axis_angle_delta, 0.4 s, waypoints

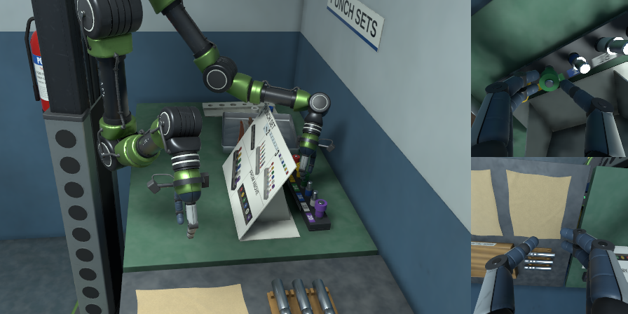R 307 -479 1098, 0 0 -100, -37 93 0, 34, tips 0 -26 146, 12 25 147, -12 25 147. L 618 74 910, 0 1 -100, -31 -95 0, 33, tips 0 26 145, 12 -24 147, -12 -25 147. Base. Camera 453 -1310 1798, -5 85 -52, 100 8 4

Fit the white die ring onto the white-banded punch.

right position: 0.0 0.0 0.0; gripper: 3.4; thumb: 0.0 0.0 0.0; index: 0.0 0.0 0.0; middle: 0.0 0.0 0.0
left position: -0.1 0.0 2.9; gripper: 3.3; thumb: 0.0 0.0 0.0; index: 0.0 0.0 0.0; middle: 0.0 0.0 0.0
base: 0.0 0.0 0.0
